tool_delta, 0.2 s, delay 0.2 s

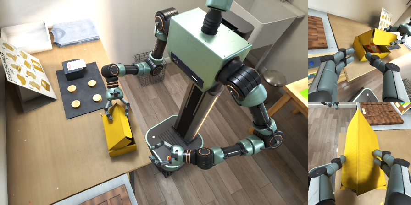R -124 879 528, 21 64 -74, -94 -8 -33, 67, tips 0 -42 145, 12 41 146, -12 42 146. L 62 877 327, -92 34 21, 9 -34 94, 25, tips 0 22 145, 12 -21 146, -12 -21 147. Base. Camera 1028, 6 82 58, 100 -7 0

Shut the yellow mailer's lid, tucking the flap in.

R494503505492500491485t500508500i500492500m500492500 L500500501500500500501t500500500i500500500m500499500 B500500500
